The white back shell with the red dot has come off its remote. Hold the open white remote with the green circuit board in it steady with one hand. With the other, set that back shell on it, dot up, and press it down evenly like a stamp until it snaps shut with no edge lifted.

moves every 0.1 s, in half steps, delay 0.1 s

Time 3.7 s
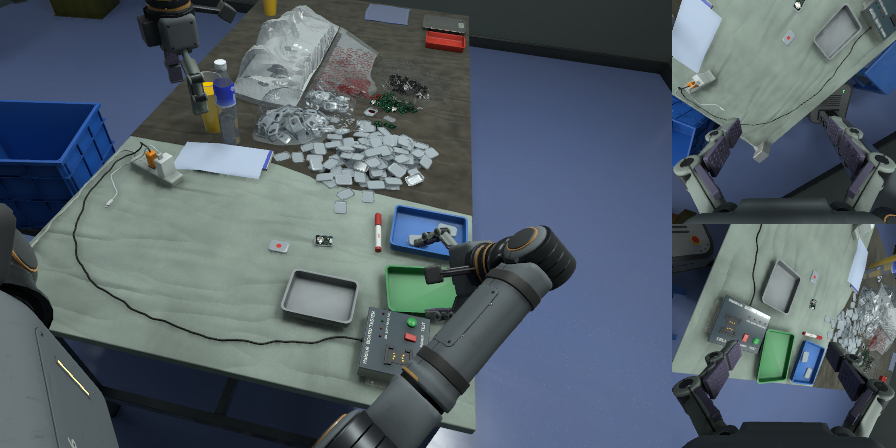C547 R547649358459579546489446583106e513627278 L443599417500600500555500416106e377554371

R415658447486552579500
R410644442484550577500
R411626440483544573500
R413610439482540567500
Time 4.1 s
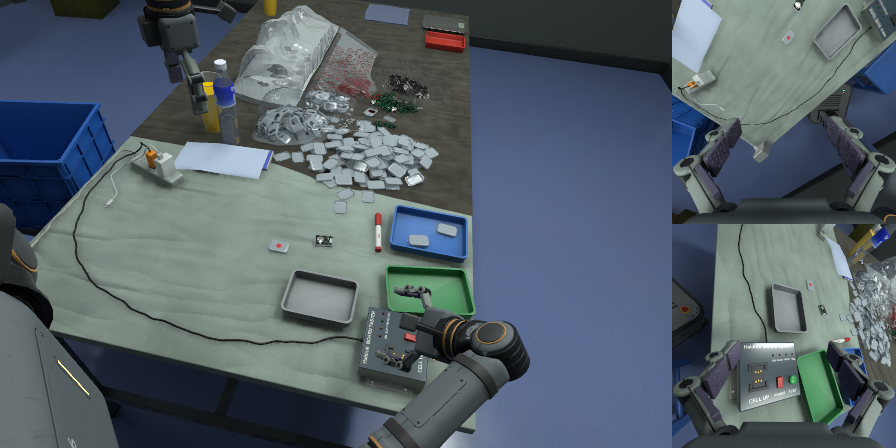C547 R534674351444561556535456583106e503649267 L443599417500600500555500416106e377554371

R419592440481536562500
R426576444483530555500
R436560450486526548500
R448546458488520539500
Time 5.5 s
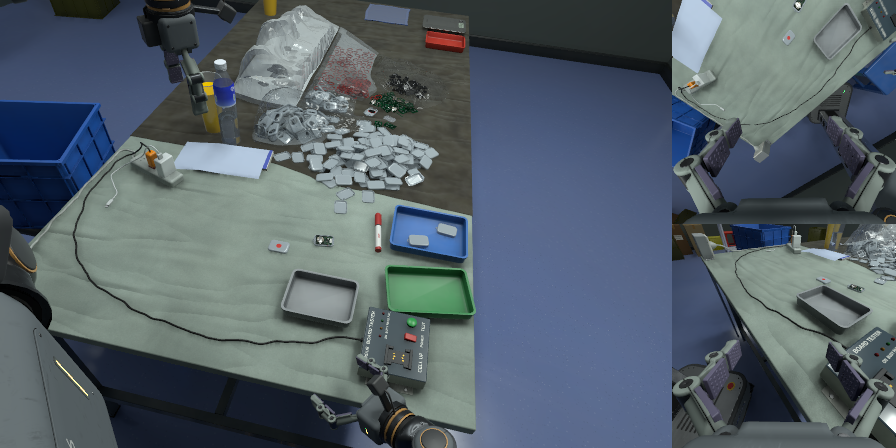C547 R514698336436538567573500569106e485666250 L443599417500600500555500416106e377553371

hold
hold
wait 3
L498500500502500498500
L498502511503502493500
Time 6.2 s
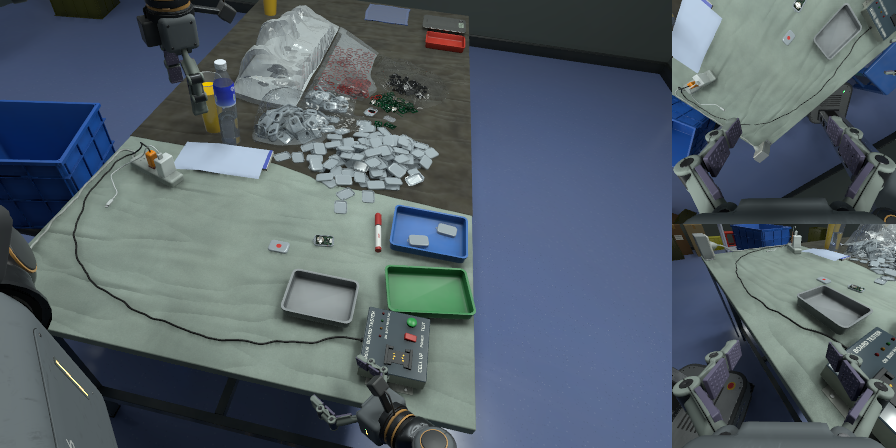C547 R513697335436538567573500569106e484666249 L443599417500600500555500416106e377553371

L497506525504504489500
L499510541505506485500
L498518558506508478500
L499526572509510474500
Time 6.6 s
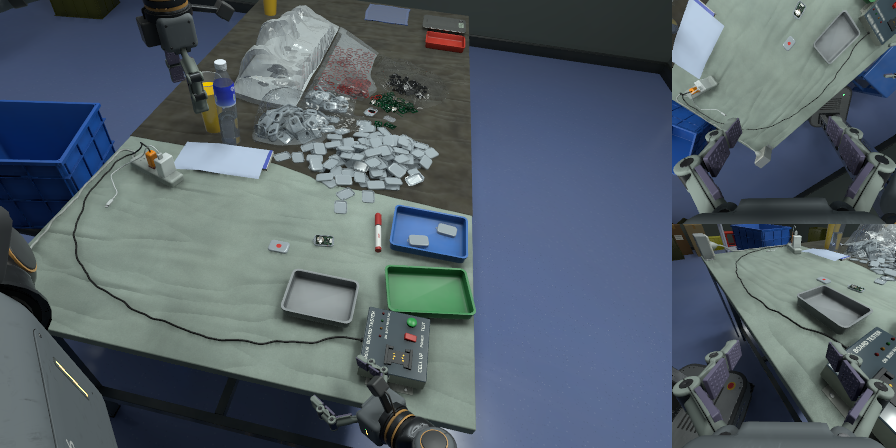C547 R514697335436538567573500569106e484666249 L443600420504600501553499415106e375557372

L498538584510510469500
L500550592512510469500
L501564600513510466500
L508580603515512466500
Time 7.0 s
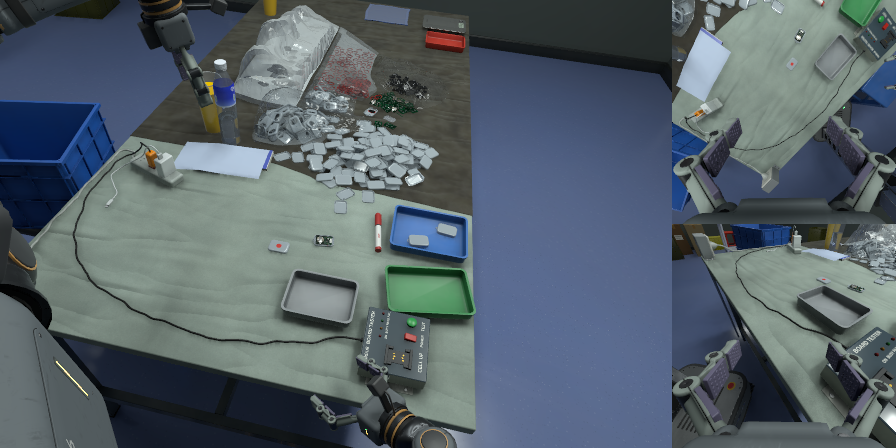C547 R513697335436538567573500569106e484666249 L443606433520598504548494412106e372570378

R500498498 L516598601515512466500e512646538
L525618597516512468500e528654533
L539636586514512472500e543660528
L555652572513512475500
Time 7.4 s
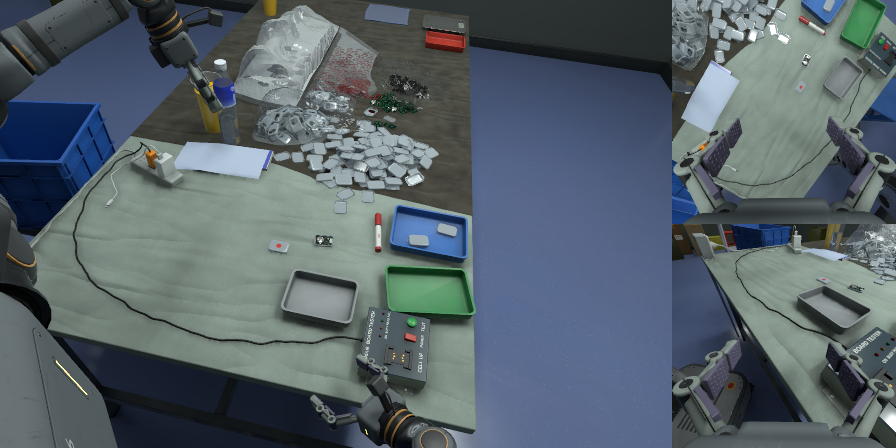C547 R513697335436538567573500569106e484666249 L445620449538592508541491409106e373590384

L573662556514514479500
L592670535513516483500
L607672514512518487500
L623668490510520490500
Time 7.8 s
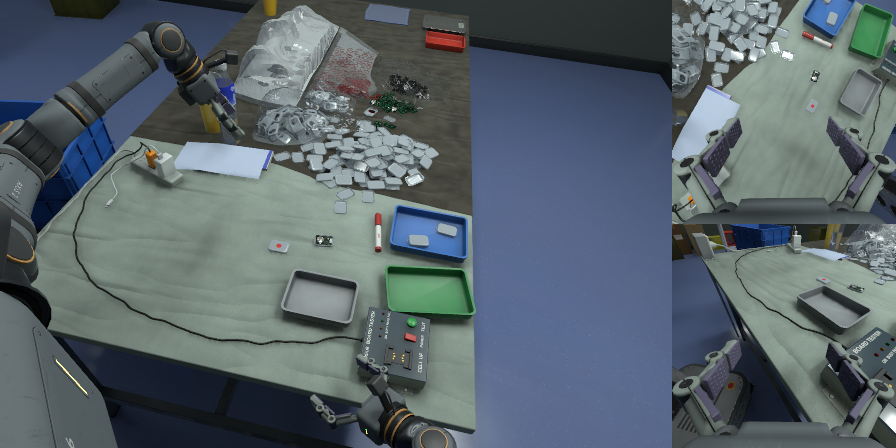C547 R513697336436538567573500569106e484666249 L454645460550586510532492406106e384614386

L634660469508522492500
L640648449509526494500
L642632436507526496500
L638614427508526498500
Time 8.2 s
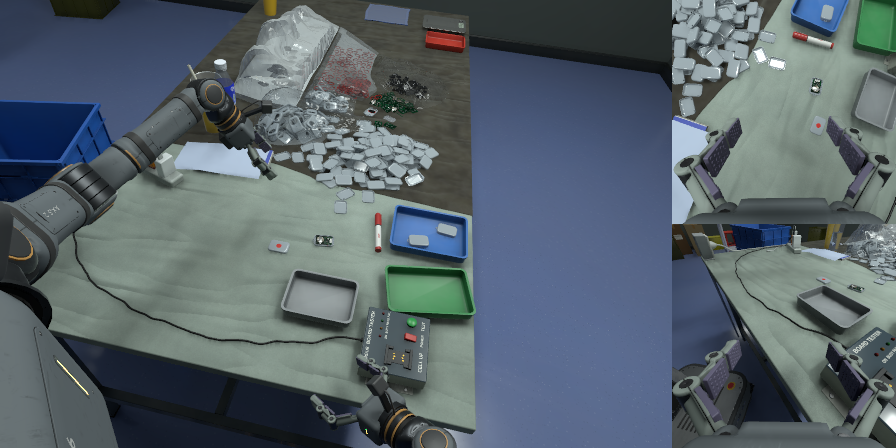C547 R514697336436538567573500569106e484666249 L474671457556583507520494402106e401632383

L629594423508526498500
L614576424508524500500
L597560430506522501500
L577542442506516499500
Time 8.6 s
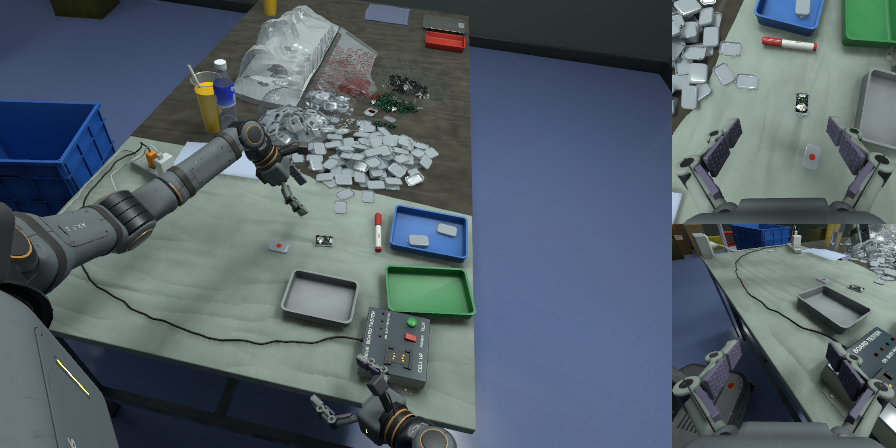C547 R514697335436538567573500569106e484666249 L494688446557582501506497400106e416641378

L554528456504512499500
L531514473
hold
hold
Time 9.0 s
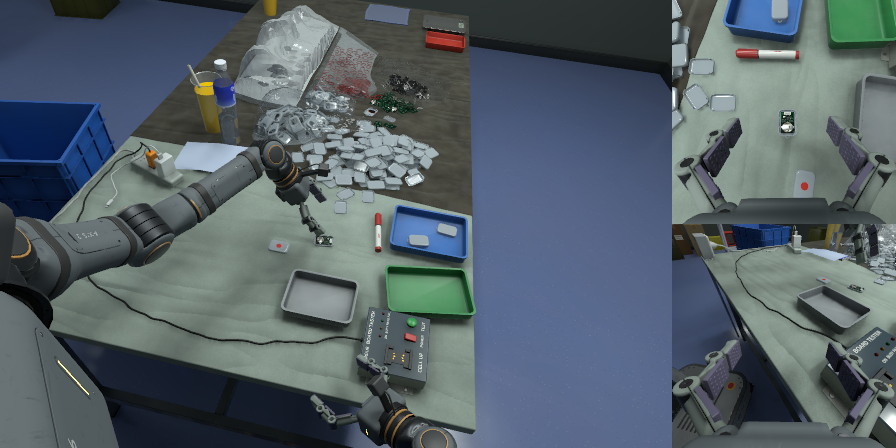C547 R514697335436538567573500569106e484666249 L505694439557582499498500400106e423644374

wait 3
L499496496
L499494494
hold
L499494494
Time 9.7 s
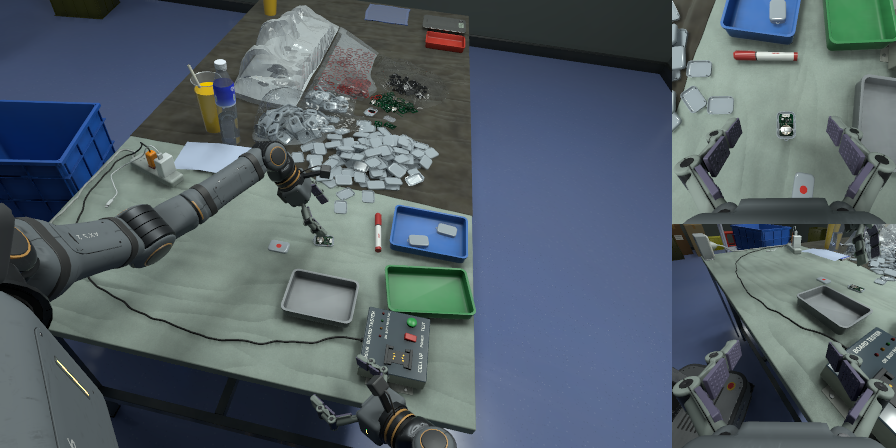C547 R513697336436538567573500569106e484666249 L505694438557582499498500400106e424644374

hold
hold
hold
L497518497500502500460
L495538495500502500460
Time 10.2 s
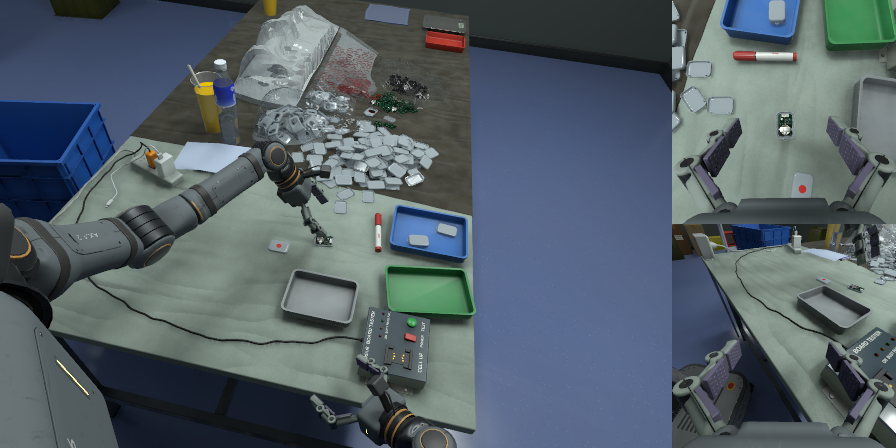C547 R514697336436538567573500569106e484666249 L505694438557582499498500400106e424644374

L495552495500502500460
L495550495
L497534495500500500460
L497518495500500500466
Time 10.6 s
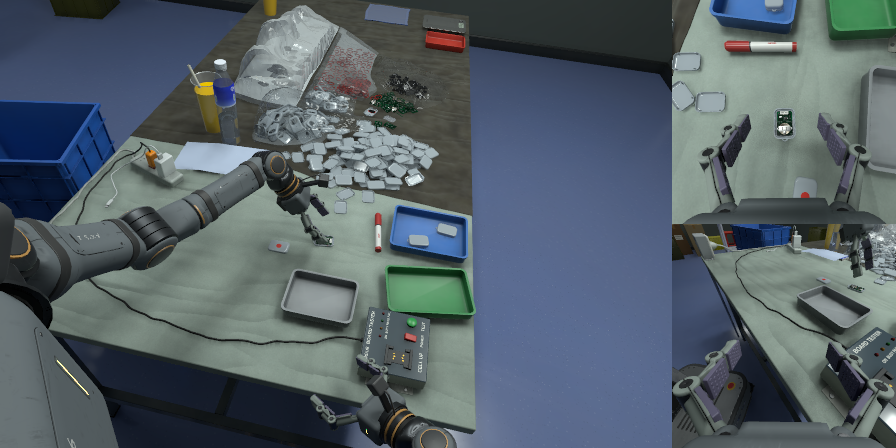C547 R514697336436538567573500569106e484666249 L505701438557582498496500400081e425644373

hold
hold
hold
L500518498
L500536498502500502500
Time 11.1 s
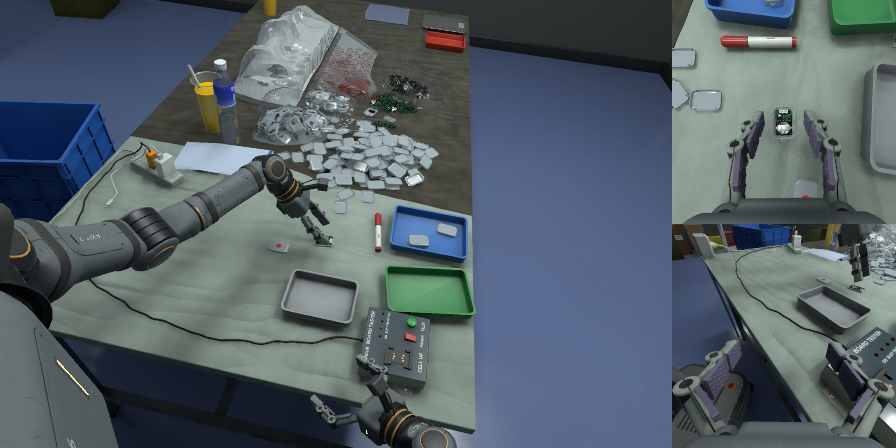C547 R513697335436538567573500569106e484666249 L505703438557582497496499400054e425644373

L500546498
L499542496
L497526497
L497512497502498500500
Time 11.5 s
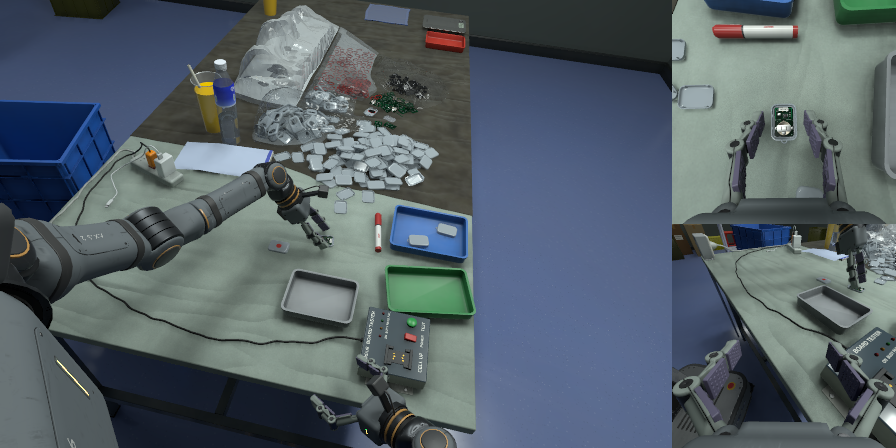C547 R514697336436538567573500569106e484666249 L505710438557582498496500400054e428644373

hold
L499498496500498500479
L500496498500500500500
hold
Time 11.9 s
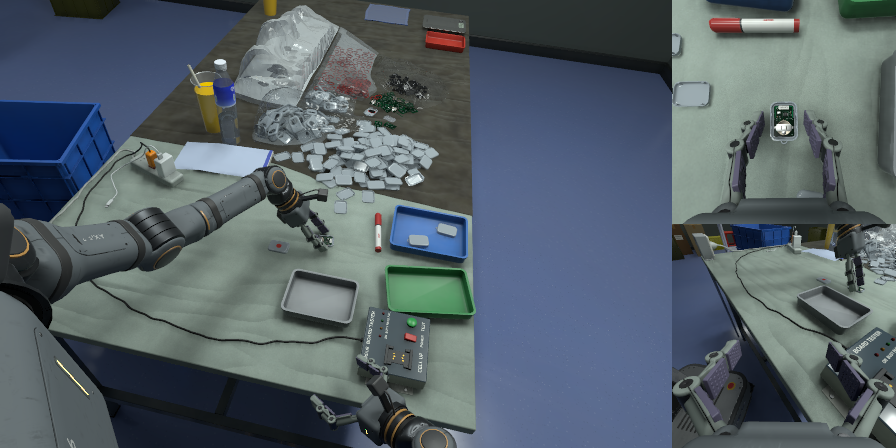C547 R513697335436538567573500569106e484666249 L505711438557582499497501400054e428644372

hold
hold
hold
L499496496
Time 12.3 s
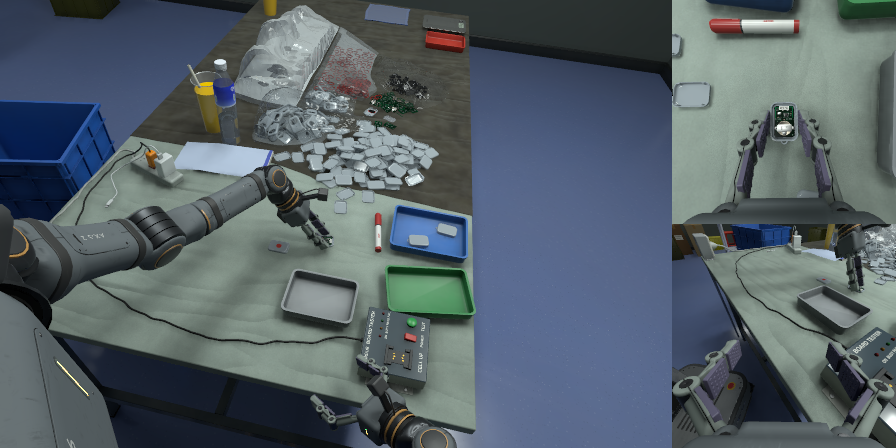C547 R513697335436538567573500569106e484666249 L505711438557582498497500400037e429643373

L499480496502500500495
L499460496
L499448496
L497448497500500500500
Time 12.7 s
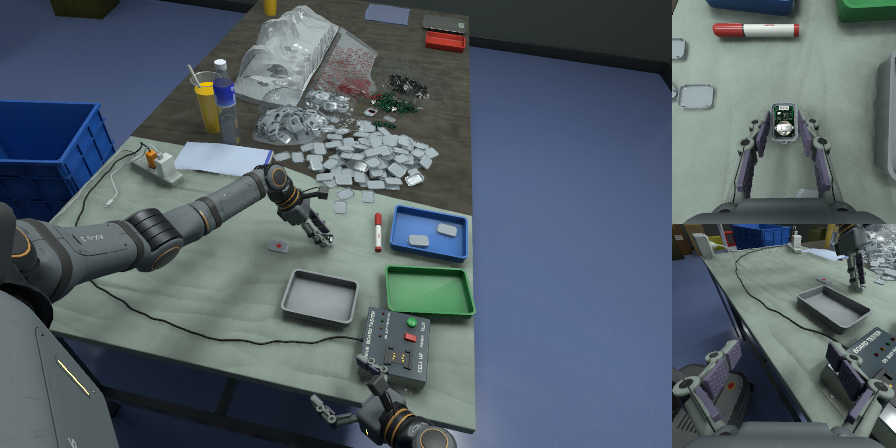C547 R514697336436538567573500569106e484666249 L505708438557582499497501400037e427644372

L497462497
hold
L500488498
hold
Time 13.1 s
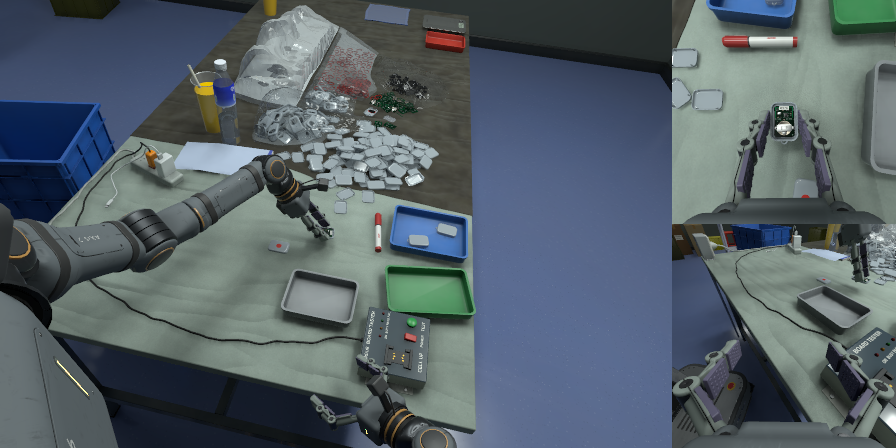C547 R513697335436537567573500569106e484666249 L505703438557582499497501400037e425645372

hold
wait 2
R500488498e502490502 L499486496e506488501
R500472498e502474502 L499470496e506472501
R500450498e500456502 L499450496e504454501
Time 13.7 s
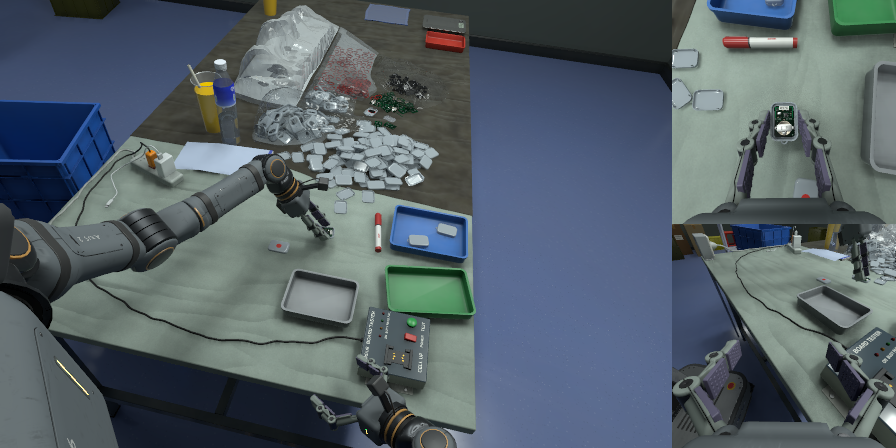C547 R513697335436538567573500569106e484666249 L505702438557582499497501400037e425645373

R497436497e500446502 L499434496e502442502
R497428497e500442502 L497428497e502438502
R497432497e500440502 L497430497e504438501
R500444498e504440501 L498444498e508438500
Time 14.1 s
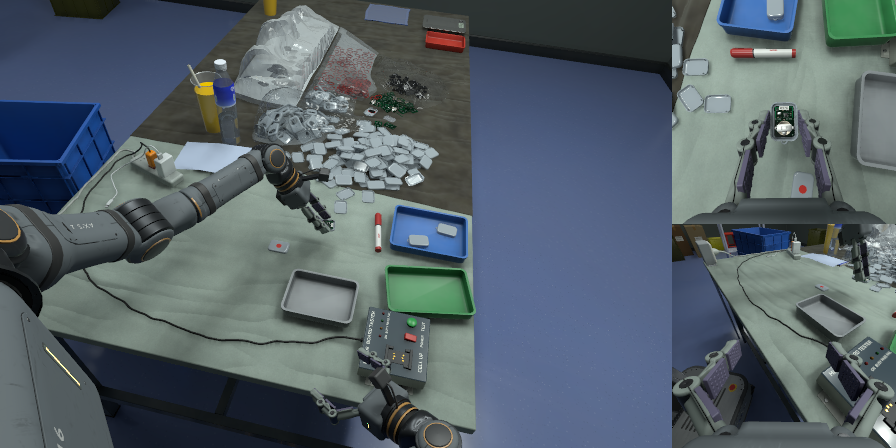C547 R513689335436538567573500569106e484658249 L505694438557582499497501400037e424638373

R500464498e506452501 L500462498e510448500
hold
hold
hold
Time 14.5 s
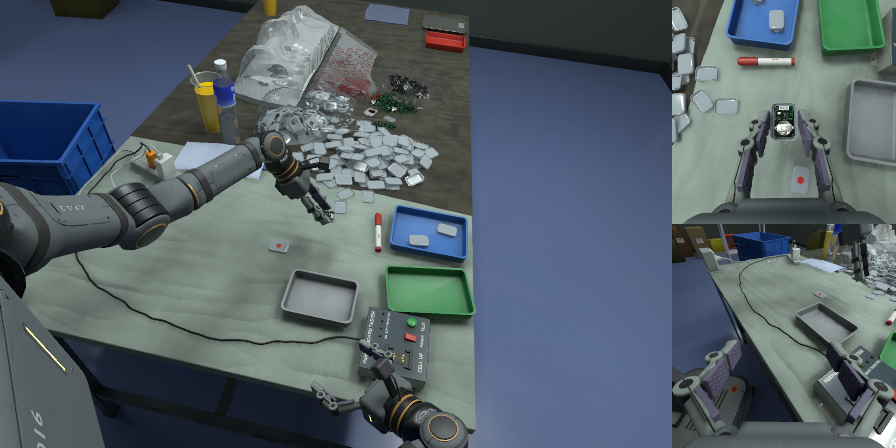C547 R513682335436538567573500569106e484650249 L505687438557582499497501400037e425630373

L499496496
hold
hold
R496516501500500500460
R490538502500498500460
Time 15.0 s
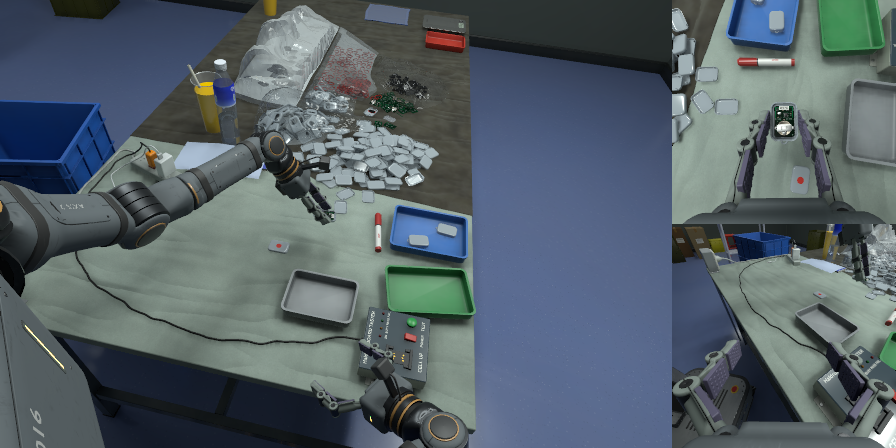C547 R513682335436538567573500569106e484650249 L505687438557582499497501400037e425629372

R485566505500496500460
R481582506500496500460
R479588509500496500460
R481584508500496498469
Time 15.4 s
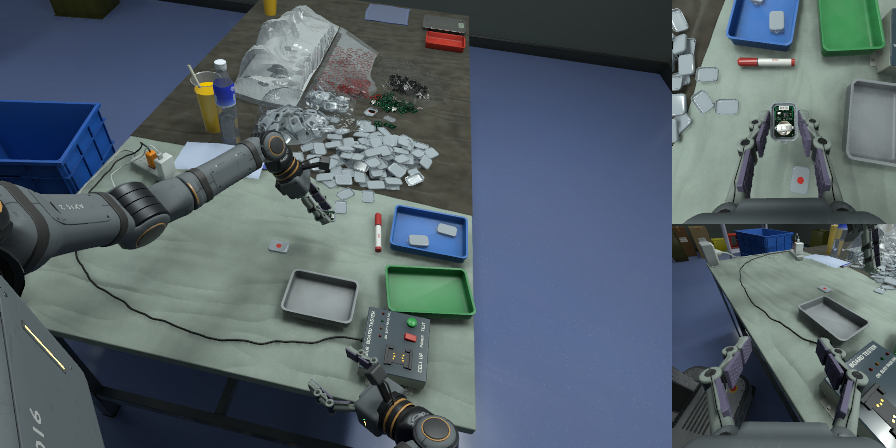C547 R511692337435537566571500570078e485649251 L505687438557582499497501400037e425629372

R483572506
R486556503500498498500 L498498492
R492534500 L496502470500506500500
R496516499 L494508442500514500500
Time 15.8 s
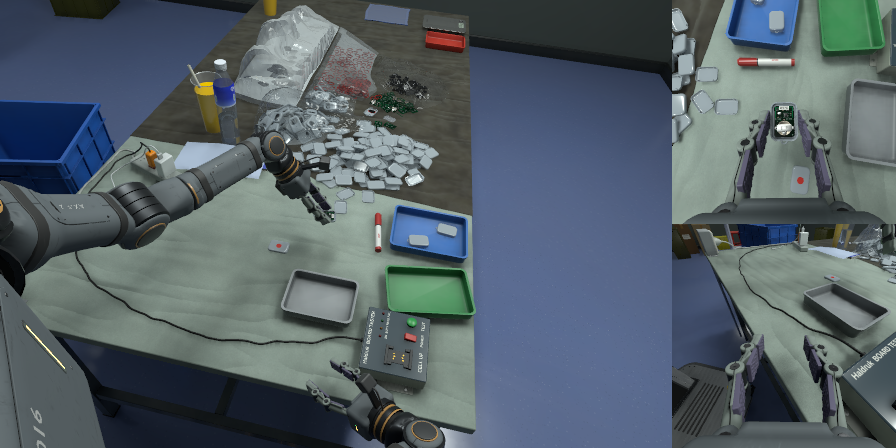C547 R509703338434537565570500572054e489647254 L505687437557582499497501400037e425630372

L490514408500522500500
L489516384498528498500
L488516368498532498500
L486514360498534498500
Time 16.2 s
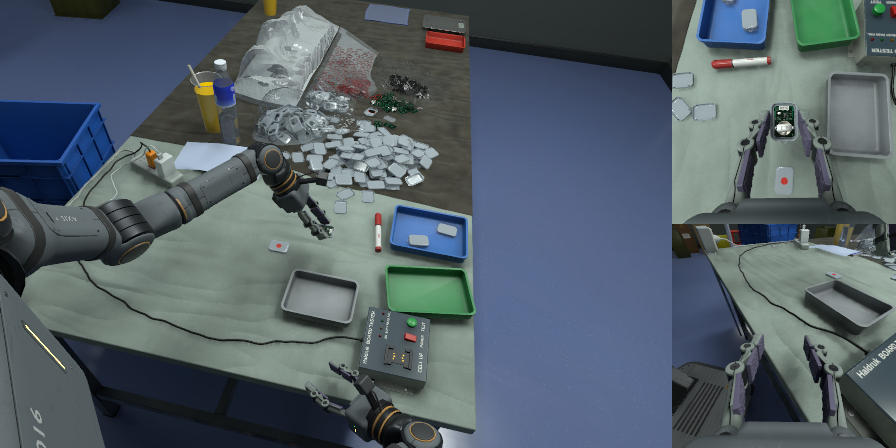C547 R508705338434537565570500572054e490647254 L503690424556582493486501401037e418635368

L485512356498534500500
L487512354498534500500
L487512354498536500500
L487512355498536498500
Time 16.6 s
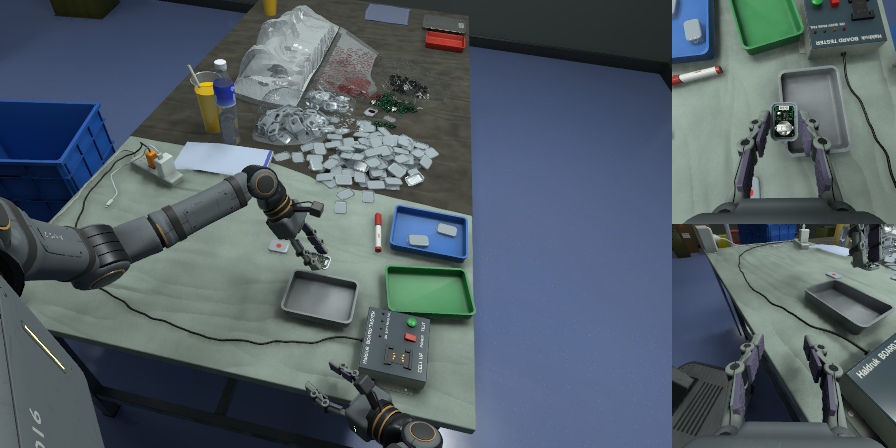C547 R508705338434538565570500572054e490647254 L501692403554582483469501405037e409642360

L485512356498536498500
L485512356498536498500
L485512356498536500500
L485514356498534500500
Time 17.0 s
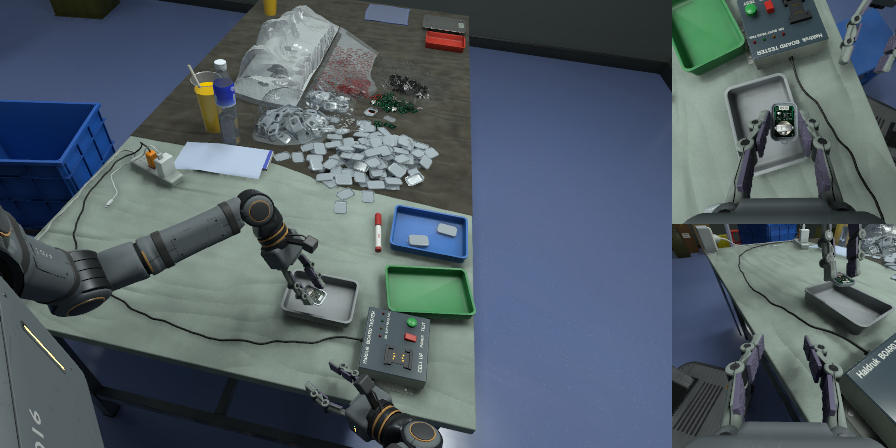C547 R508705338434538565570500572054e490647255 L499694381551582473452501412037e404648351

L486524360498534500500
L487536366498532500500
L489552384498528500500
L492560406498522500500
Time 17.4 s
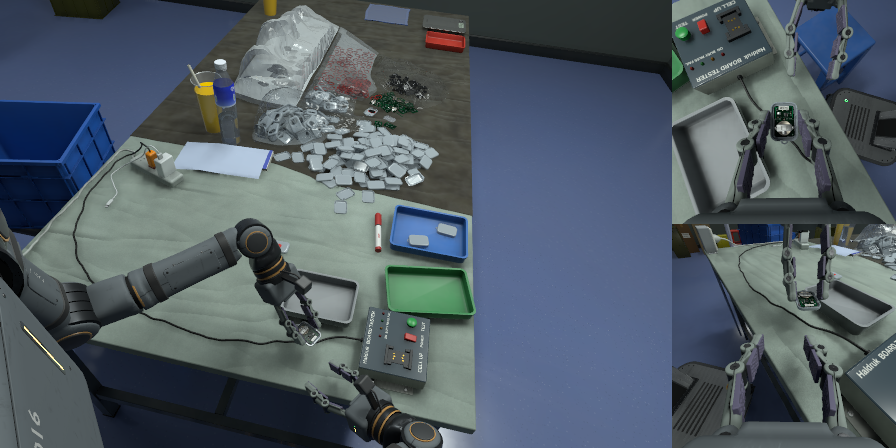C547 R508705338434538565570500572054e490647255 L497698359545582464437500422037e403652338

L493560440500516500500
L495554466500508500500
L497542488
L497532497500500500517
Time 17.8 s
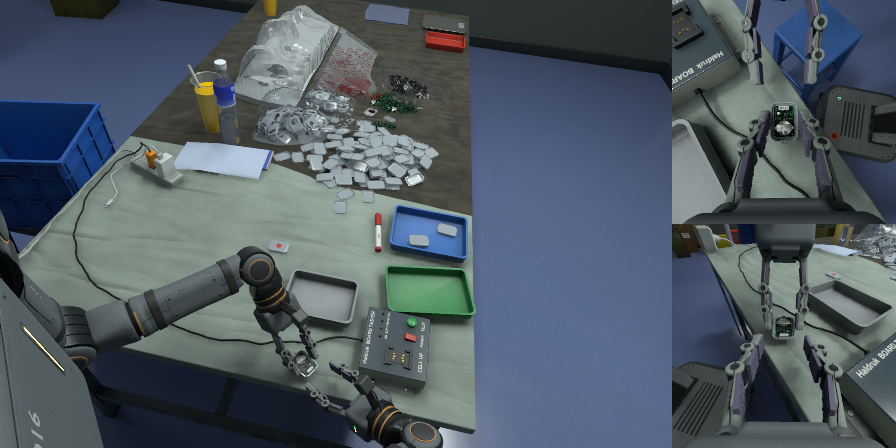C547 R508705338434538565570500571054e490647255 L496708350542582460431500428037e405654328

hold
L500508498
hold
hold
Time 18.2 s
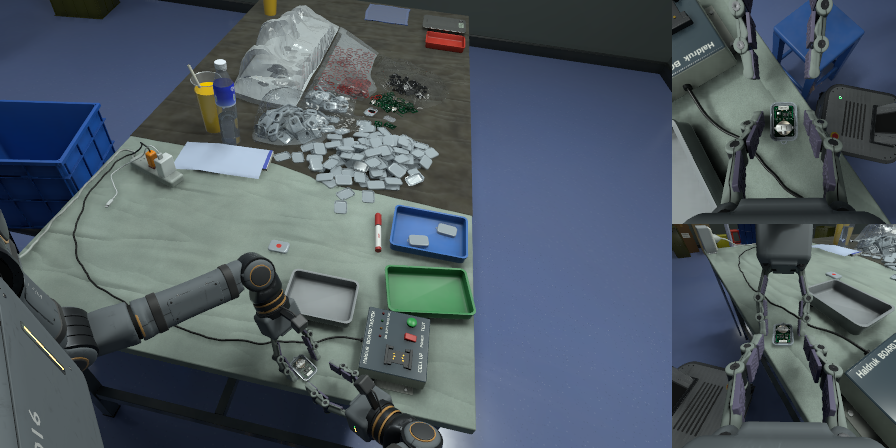C547 R508705338434538565570500571054e490647255 L496711349542582460431500428054e405655328

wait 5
L500498500
hold
hold
hold
hold
L495470503
L491442514
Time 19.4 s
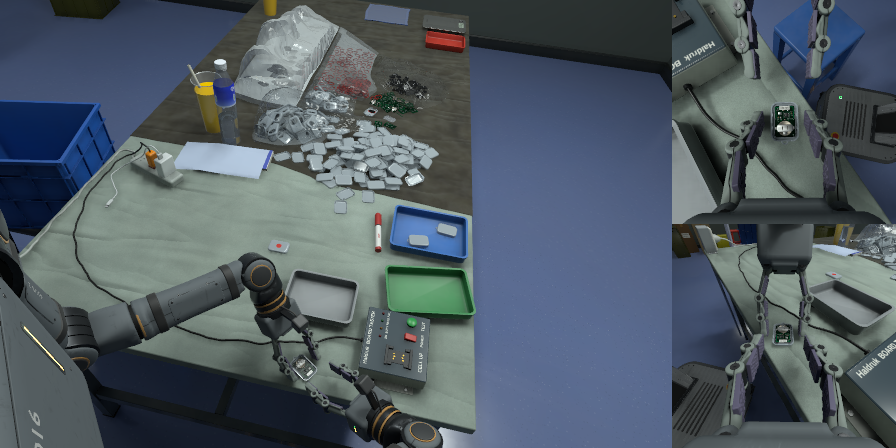C547 R508705338434538565570500571054e490647255 L496711350542582460431500428054e405655328

L483418543502492502500
L475414575503486503500
L468432607503478505500
L463456629504474507500
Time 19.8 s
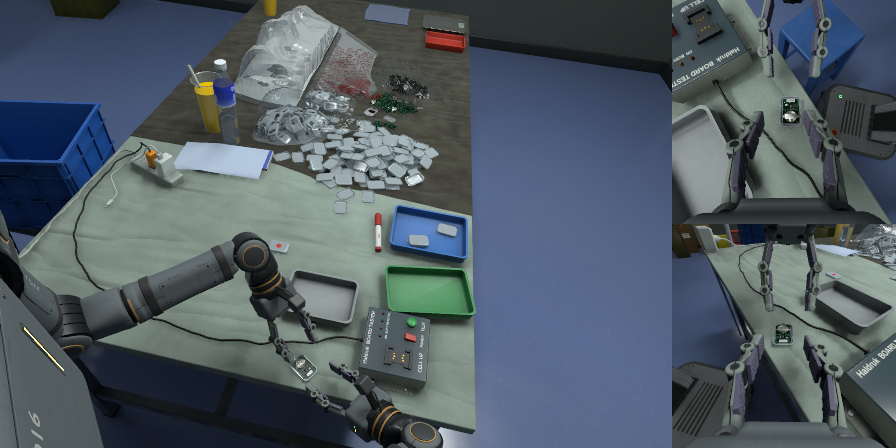C547 R508705338434537565570500572054e490647255 L494700357543583463434500425054e402653333

L459478642504472509500
L458490646504470509500
L456496647506470509500
L456498647506470507500
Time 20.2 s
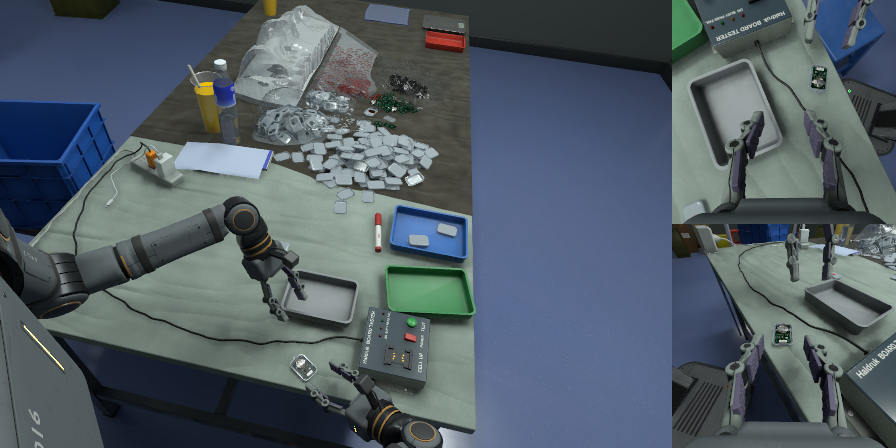C547 R508705338434538565570500571054e490647255 L488696379543585471446499416054e395647349

L454498647506470507500
L454498647506470509500
L454500647508470508500
L456506645508470508500
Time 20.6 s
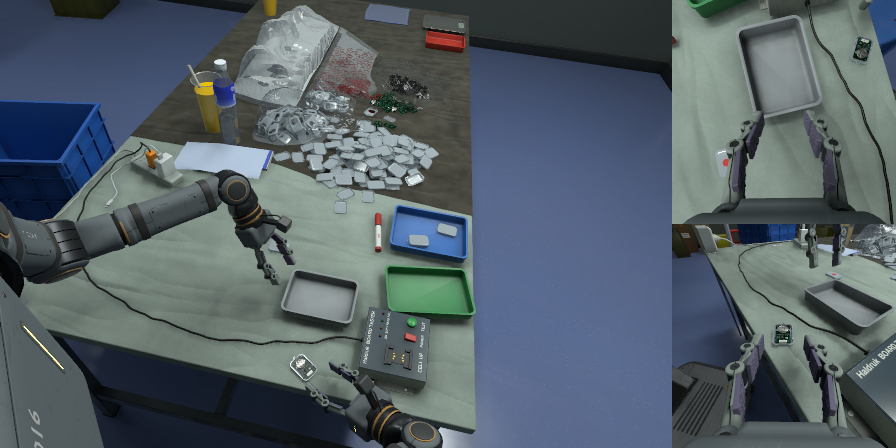C547 R508705338434538565570500571054e490647255 L481696402544588479460498408054e393640361

L458516638506472509500
L460528625506474507500
L467536601504480507500
L475536575505484505500
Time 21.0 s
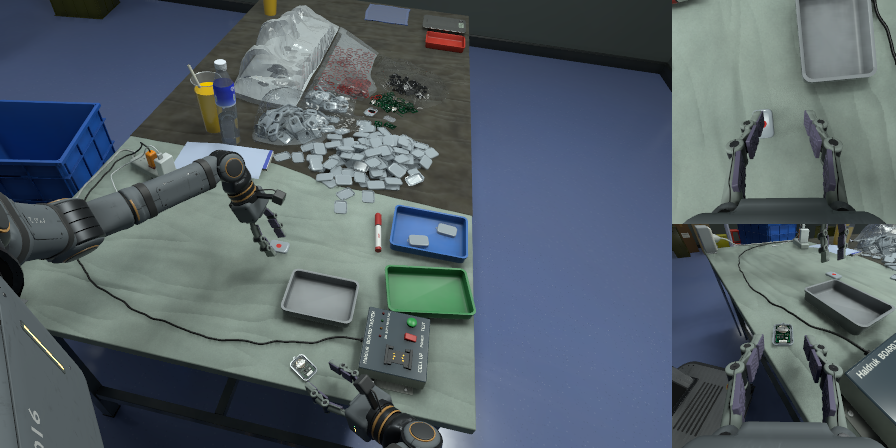C547 R508705338434538565570500571054e490647254 L474699424543590488474499403054e398635368

L485526544
L492516520503494503500
hold
hold
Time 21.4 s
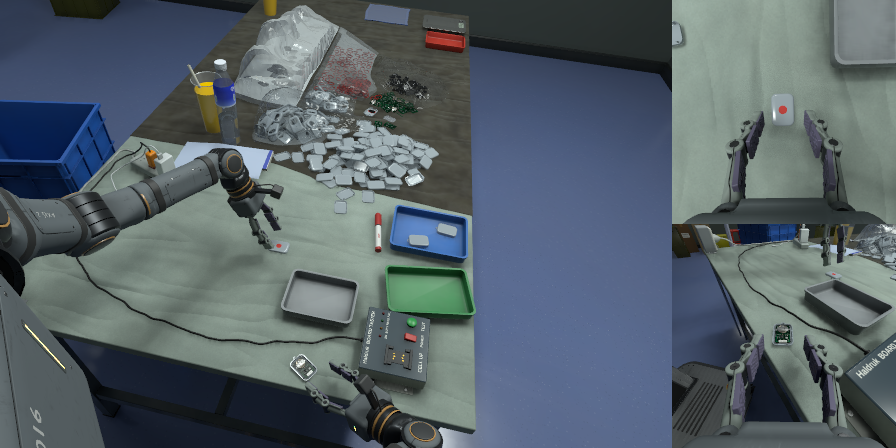C547 R508705338434538565570500571054e490647254 L472704432541591491479500402054e404634370

L500498498
L500498498
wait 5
L499496496
hold
hold
hold
R486510509
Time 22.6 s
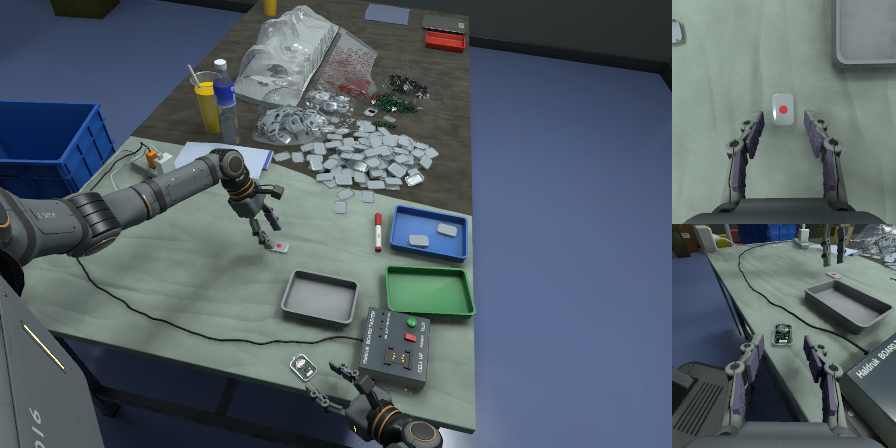C547 R508705338434538565570500571054e490647254 L472704432541591491480500402054e404634370

R474520520502498500500 L499500496
R467528526 L501514496
R469528525 L502532498
R476526520 L503538497
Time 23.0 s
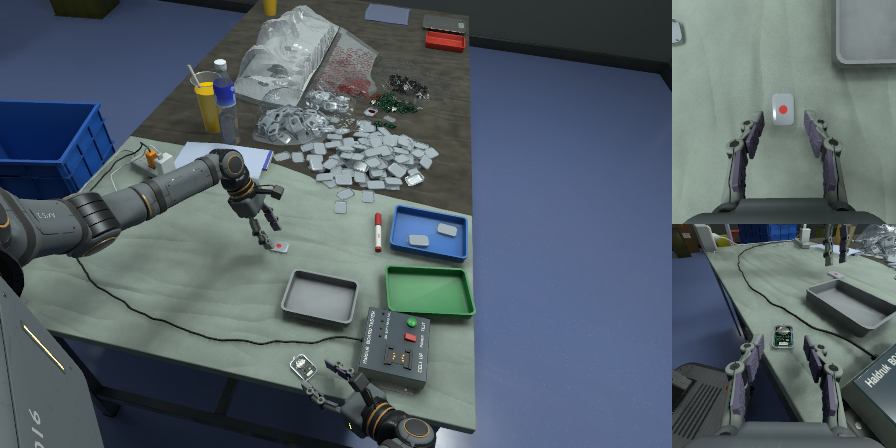C547 R506707341433537565569500572054e491645257 L472704432541591491480500402054e404634370

R481522514 L503536495
R487516507 L501522496502500500500
hold
hold
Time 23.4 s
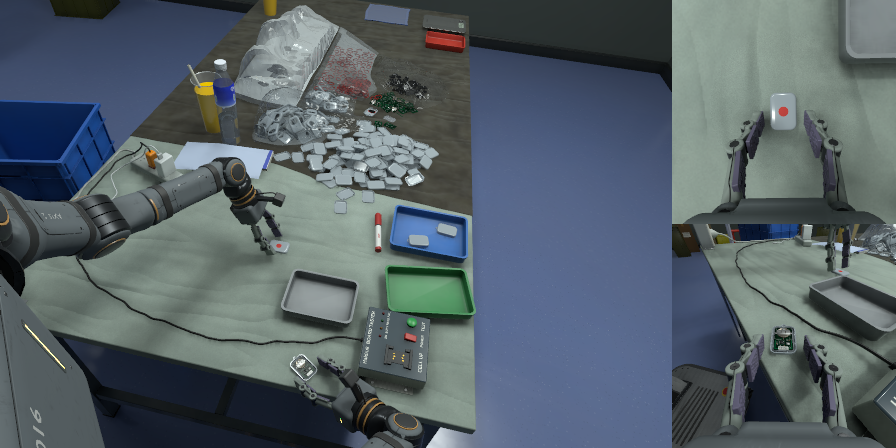C547 R502711344433537564569500572054e493643260 L473710432541591491479500402054e408635370

R500496498500500500484 L498498498502500500477
R500496498
hold
hold
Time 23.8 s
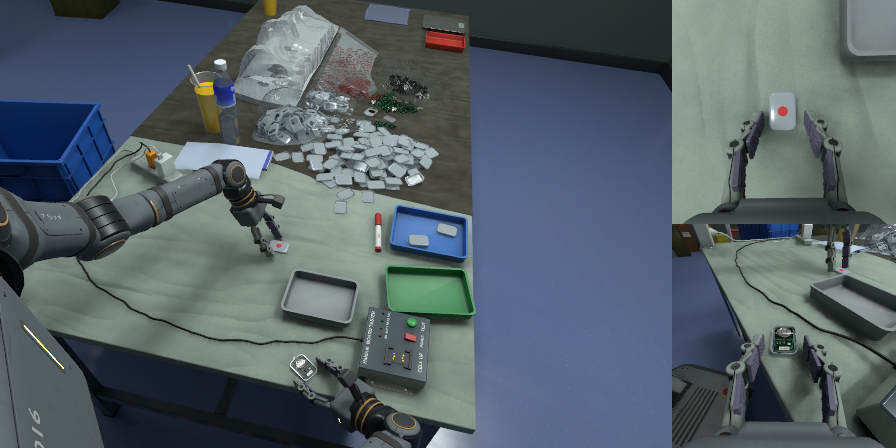C547 R502712344433537564569500572050e494643261 L472711431541591492479501402054e408635370

L499496496
hold
L499494496
L500478498500498500492
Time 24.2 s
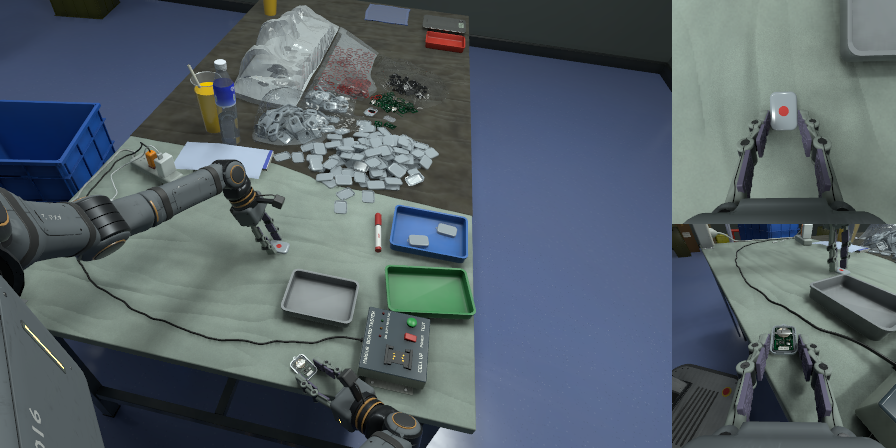C547 R502712344433537564569500572038e494642261 L472711431541591492479501402037e408635370

L500458498
L500448498
L499448496
L499464496
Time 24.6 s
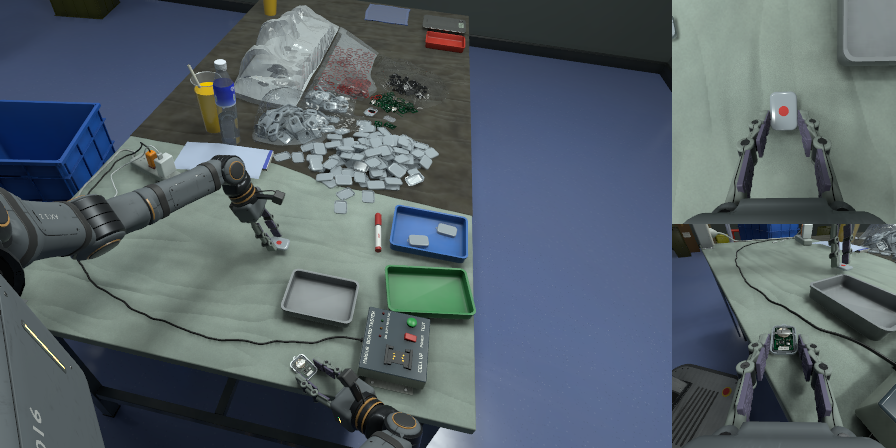C547 R502712344433537564569500572038e494642261 L473707432541591493480501402037e405635370

L500478498
L500490498
L500494498
hold
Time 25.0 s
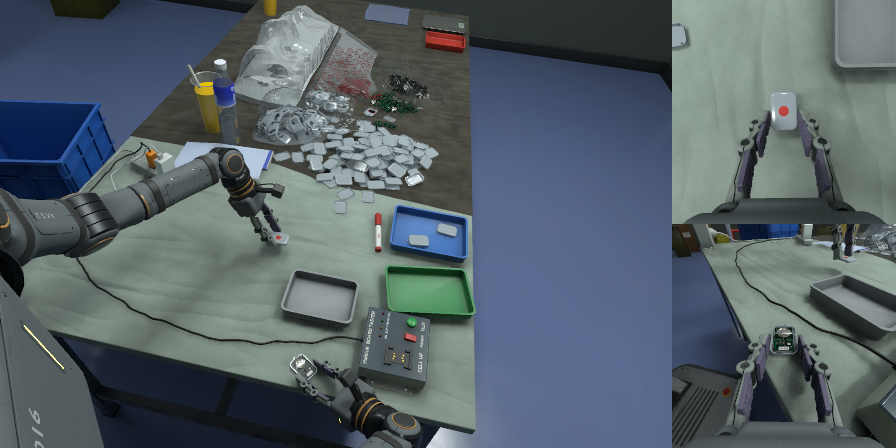C547 R502712344433537564569500572038e494642261 L473702432541591492480500402037e403634370

hold
hold
L503482475500506500500
L507468449500512500500
L516458413500520500500
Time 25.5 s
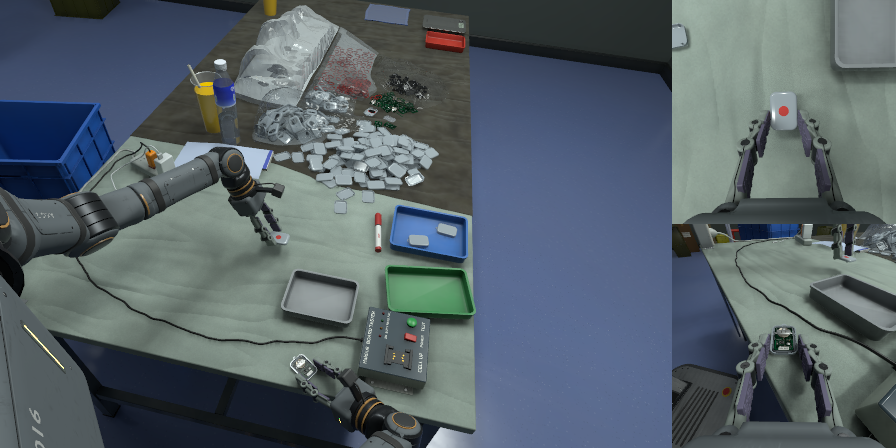C547 R502712344433537564569500572038e494642261 L473702431541591492480500402037e403634370

L520460385500526498500
L524470366498530498500
L526482357498532498500
L527492353498532500500
